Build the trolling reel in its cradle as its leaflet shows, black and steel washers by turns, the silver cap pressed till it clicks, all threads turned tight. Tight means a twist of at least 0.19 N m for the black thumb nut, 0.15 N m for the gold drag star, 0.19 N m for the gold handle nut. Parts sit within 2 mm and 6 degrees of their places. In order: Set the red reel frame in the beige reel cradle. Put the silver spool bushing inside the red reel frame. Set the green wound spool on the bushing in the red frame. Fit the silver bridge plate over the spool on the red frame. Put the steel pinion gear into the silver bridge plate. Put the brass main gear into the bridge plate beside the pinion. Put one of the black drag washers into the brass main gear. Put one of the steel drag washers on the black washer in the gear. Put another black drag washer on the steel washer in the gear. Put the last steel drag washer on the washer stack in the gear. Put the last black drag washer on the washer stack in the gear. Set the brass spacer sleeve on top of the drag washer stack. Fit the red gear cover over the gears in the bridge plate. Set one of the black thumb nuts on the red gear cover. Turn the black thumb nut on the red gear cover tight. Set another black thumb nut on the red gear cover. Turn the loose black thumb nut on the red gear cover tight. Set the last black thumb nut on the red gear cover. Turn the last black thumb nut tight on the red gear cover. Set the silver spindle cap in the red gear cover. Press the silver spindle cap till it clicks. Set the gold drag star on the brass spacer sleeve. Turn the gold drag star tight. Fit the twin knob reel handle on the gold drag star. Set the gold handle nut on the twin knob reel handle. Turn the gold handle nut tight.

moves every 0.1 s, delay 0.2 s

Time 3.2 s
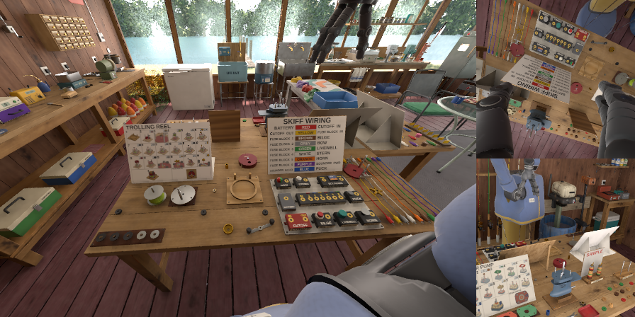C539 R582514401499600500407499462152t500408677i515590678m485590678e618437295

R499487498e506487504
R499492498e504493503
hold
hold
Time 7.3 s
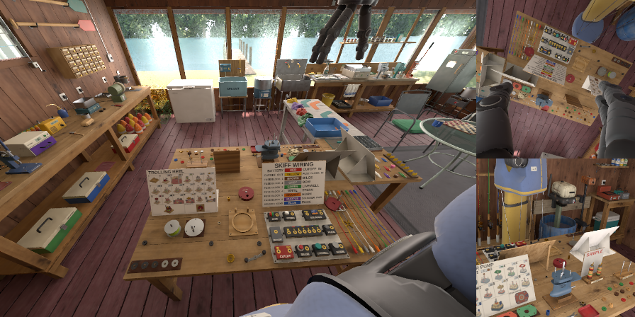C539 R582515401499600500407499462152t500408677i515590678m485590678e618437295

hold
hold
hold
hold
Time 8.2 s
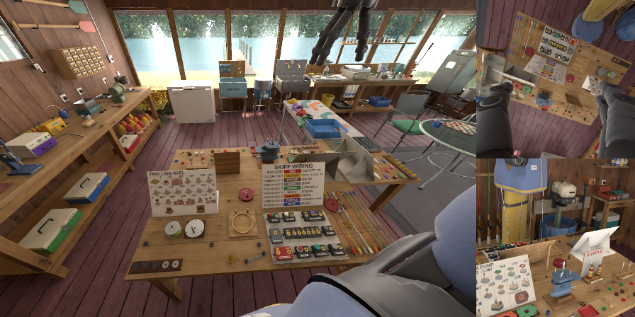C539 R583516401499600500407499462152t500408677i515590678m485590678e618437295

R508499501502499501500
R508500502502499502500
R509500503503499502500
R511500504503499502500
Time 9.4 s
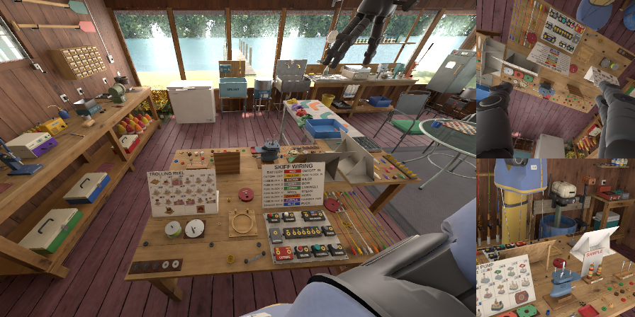C539 R597520409490599513409496458152t500408677i515590678m485590678e635447291

R519506510507499504500e525521496
R519507511507499504500
R518508512507499504500
R518509513508499504500
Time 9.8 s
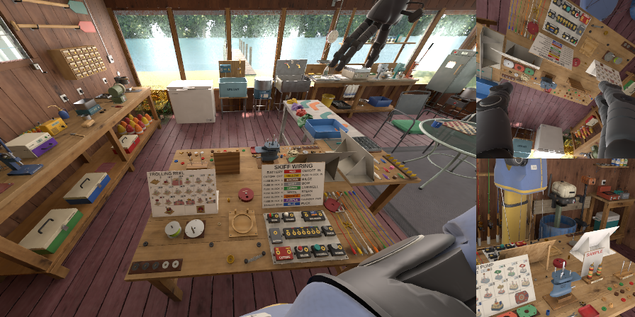C539 R605523415484597520410494456152t500408677i515590678m485590678e644453289

R518510514508499504500e527527497
R517510515508499504500e526528497
R516510516509499505500e526531499
R515512517509499505500e527534499
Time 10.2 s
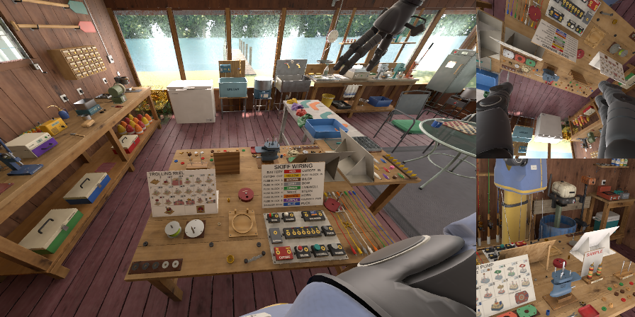C539 R613527422477593529412493454152t500408677i515590678m485590678e654463288

R514513518509499505500e526535500
R513513519510499505500
R512514520510500505500
R511515520510500505500
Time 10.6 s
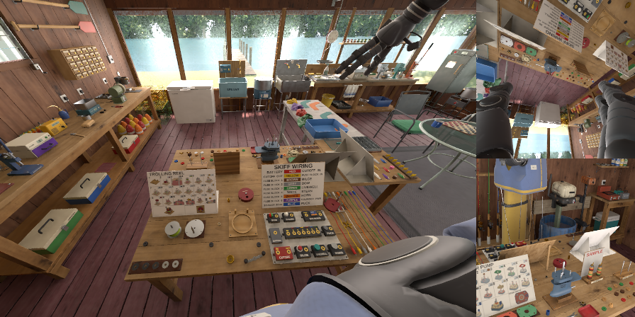C539 R619533430470587540413492451152t500408677i515590678m485590678e664475287

R510516520509500505500
R510519520509500505500
R510521519509500505500
R511523518508500504500
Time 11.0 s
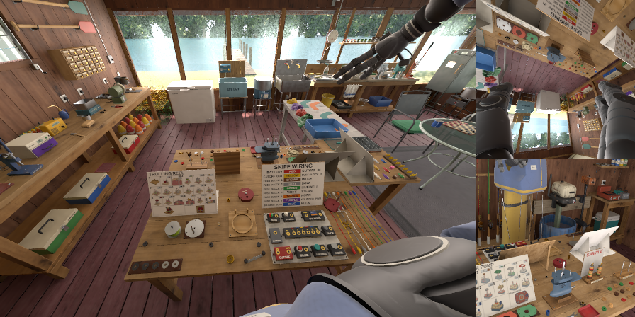C539 R624540440463578550414491450152t500408677i515590678m485590678e673491288

R512525515506500503500e514540507
R512527512505500502500e512539508
R512530510e510537508
R512532508502500500500e508535509
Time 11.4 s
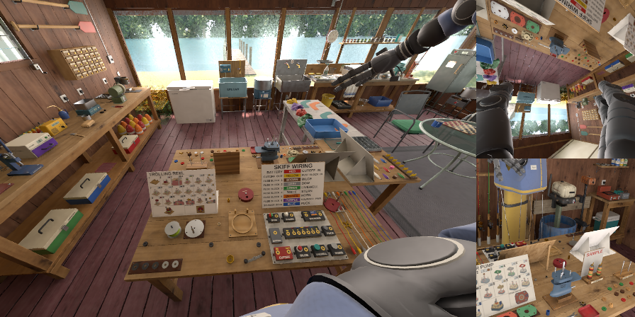C539 R628551448458571557415491448152t500408677i515590678m485590678e680507290

R510534506501499499500e506532510
R509536504500498498500e505531510
R508536503499498498500e504530510
R505537503499497498500e503531512
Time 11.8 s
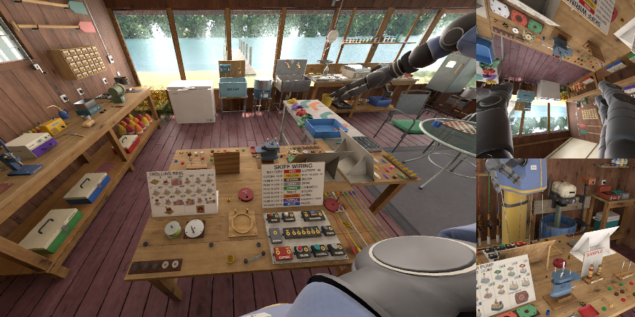C539 R633565452458570558416493447152t500408677i515590678m485590678e683521293

R502537503499497497500e501529514
R499537503499496497500e500526514
R497536503499496497500e499526515
R495534504499496497500e497526518
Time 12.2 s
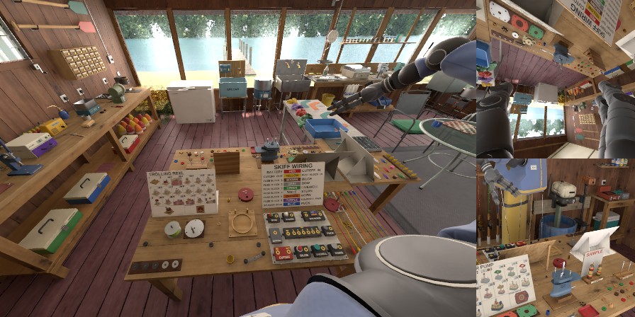C539 R635581455457572555418494443152t500408677i515590678m485590678e685532297

R492534504498495497500e496525520
R489533505498494496500e495524522
R488532505499494496500e494522521
R486530506499494496500e493521522
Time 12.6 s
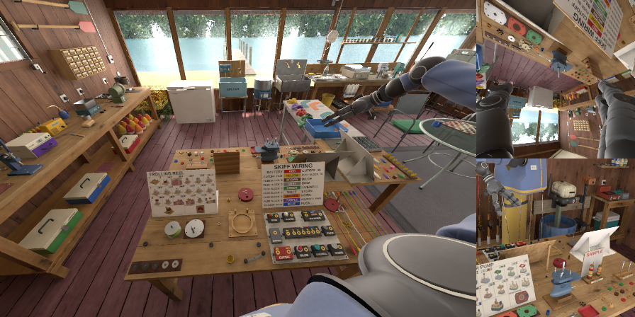C539 R633597457456574551422496437152t500408677i515590678m485590678e684542303

R484528505499494496500e493518522
R483526505499494496500e491517523
R482524506500493495500e490516523
R482523506500493495500e489515524
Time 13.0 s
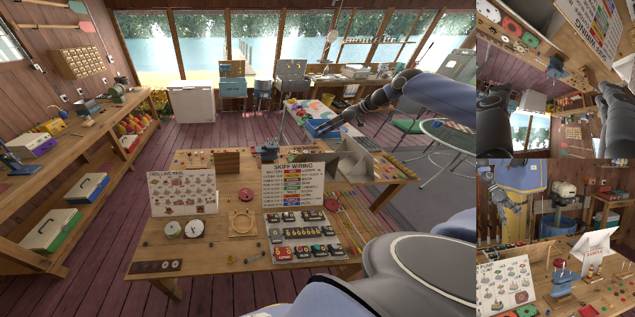C539 R627610460456577545428500431152t500408677i515590678m485590678e681550310

R480522506499492495500e489513524
R480519506499492495500e488511524
R481516506500492495500e488509524
R480515506500492494500e488507524
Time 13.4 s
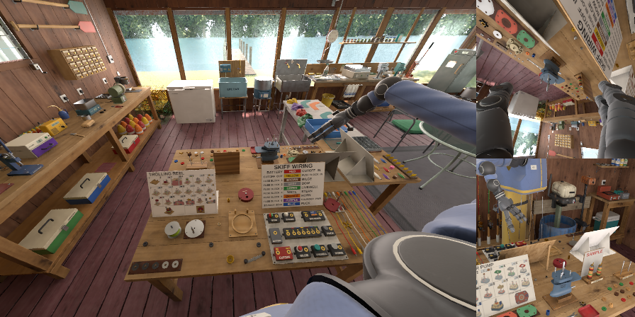C539 R620621463456580540436504423152t500408677i515590678m485590678e678556319

R481513505500493494500e488504523
R480511506500492494500
R480509507500492494500
R482509506500492494500e485503523
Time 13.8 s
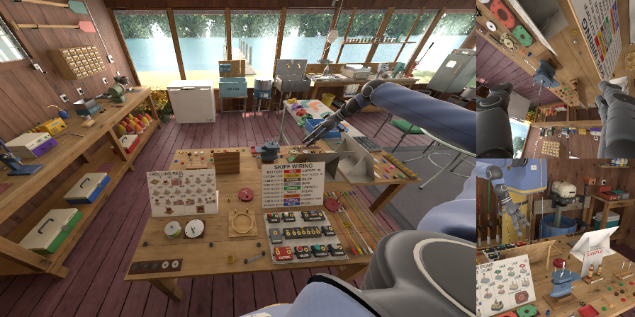C539 R612627465458584535446508416152t500408677i515590678m485590678e673557327

R483506505501492494500e487498520
R485504505501493494500e487497519
R485503505501493493500e486498521
R485502505500493493500e484497522
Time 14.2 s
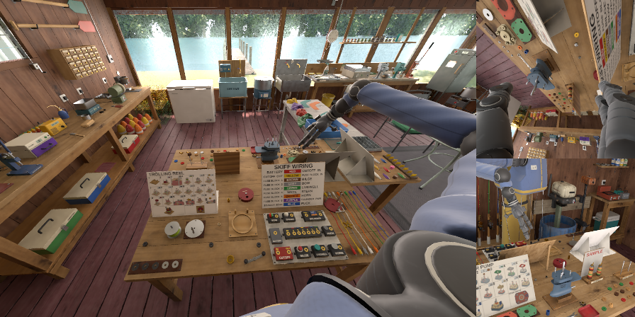C539 R605631468461587531457513411152t500408677i515590678m485590678e668558334

R487500505500493494500e485495520
R488499505501493494500e487495518
R490498505501493494500e486496517
R490497505501494494500
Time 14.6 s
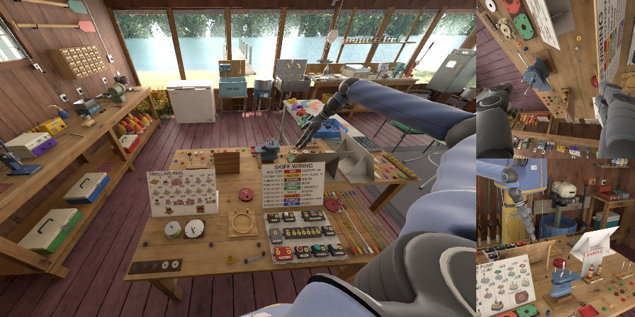C539 R600633471466590528468517407152t500408677i515590678m485590678e663556342

R491496504501494494500
R491496504501494494500e487490514
R492495504501495495500e486488514
R494493504501495495500e489490512
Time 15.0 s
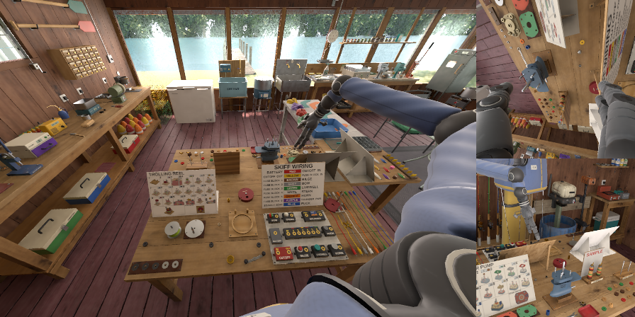C539 R597633474471592527478521405152t500408677i515590678m485590678e658554347

R494493503500495495500e488493513
R496494502500496495500e487494513
R496493503501496495500e489493511
R496493503501496495500e490494510
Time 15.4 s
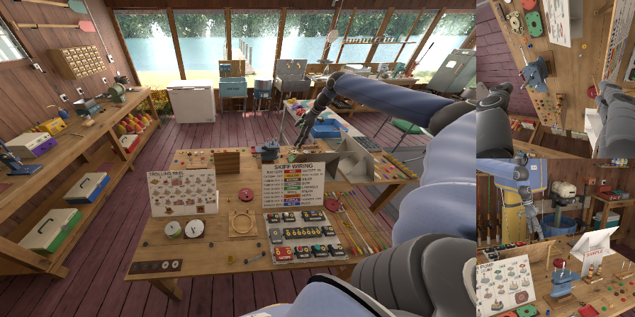C539 R595631476475594525487523404152t500408677i515590678m485590678e654549351

R497493502501496496500e490495510
R497494501500497496500e491494508
R498494501501497497500
R498494501501497497500
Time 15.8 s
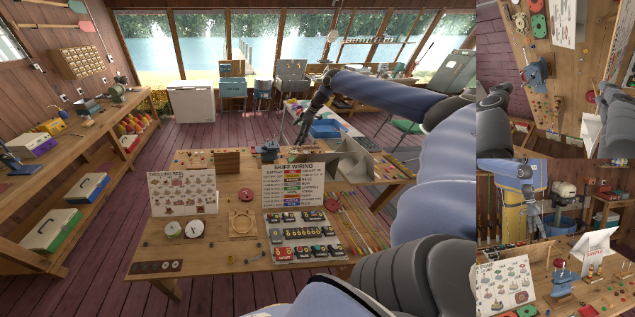C539 R594629477480595525494524403152t500408677i515590678m485590678e651547354

R499494501500498497500
R498495501500498497500
R498495500e493494506
R498495499500499498500e495494504
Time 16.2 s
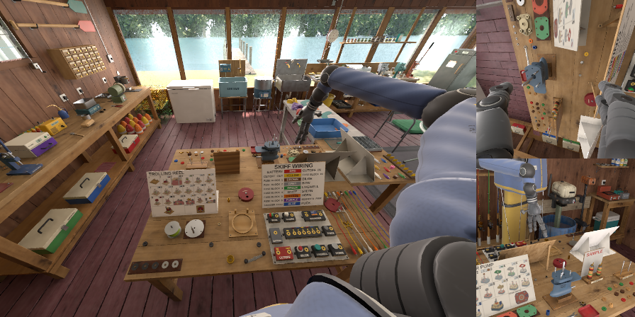C539 R593627479483595525498525403152t500408677i515590678m485590678e649544356

R499495499
R499497499500499499500
hold
hold
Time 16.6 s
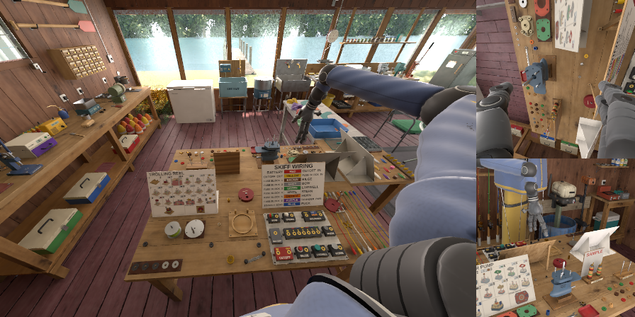C539 R593626479484596525500525403152t500408677i515590678m485590678e648542357

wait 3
R499497497
R498496496
hold
hold
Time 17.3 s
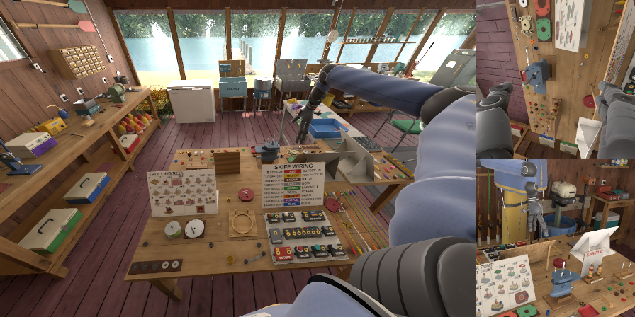C539 R593626479484596525501525403152t500408677i515590678m485590678e648542357

hold
B497499502
B485497507
B470494515
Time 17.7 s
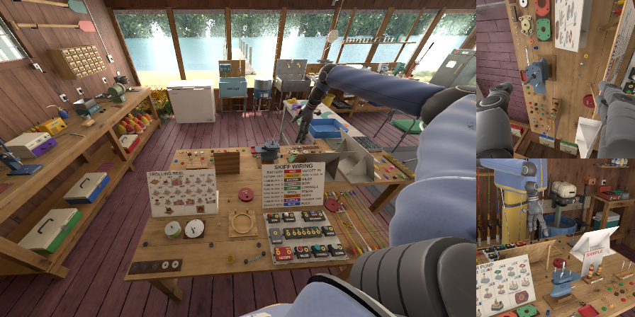C539 R593626479484596525501525403152t500408677i515590678m485590678e648542356

B457490522
B452488524
B455490522
B466493516
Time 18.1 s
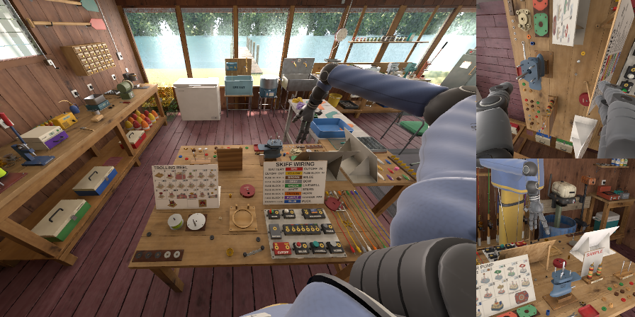C539 R594626477484596525501525403152t500408677i515590678m485590678e650542354

B481496509
hold
hold
hold
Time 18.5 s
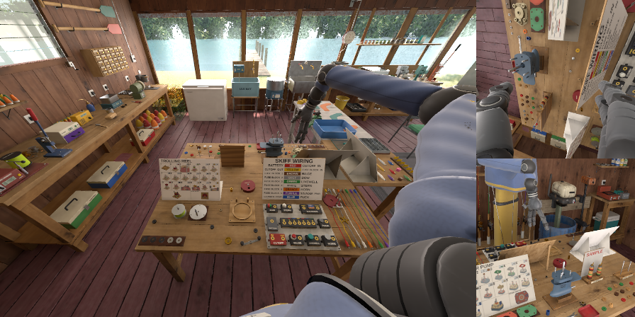C539 R592625480484595525501526403152t500408677i515590678m485590678e646542360

R501495495
hold
hold
hold
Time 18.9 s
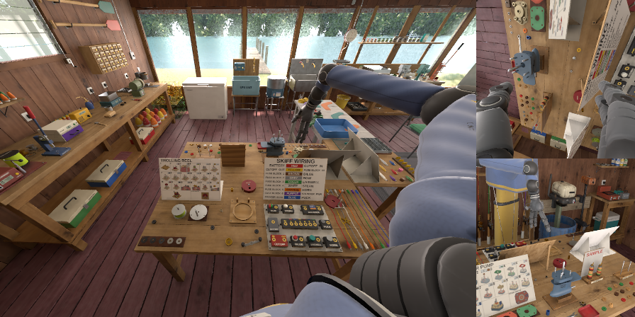C539 R593626478485596525501525403152t500408677i515590678m485590678e648542356

hold
hold
hold
R500497497
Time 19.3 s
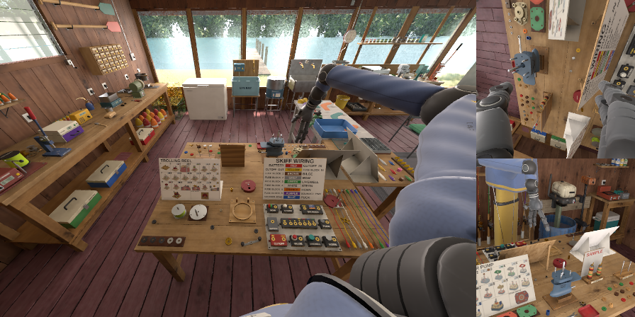C539 R593626479484596525501525403152t500408677i515590678m485590678e648542357

hold
hold
hold
hold
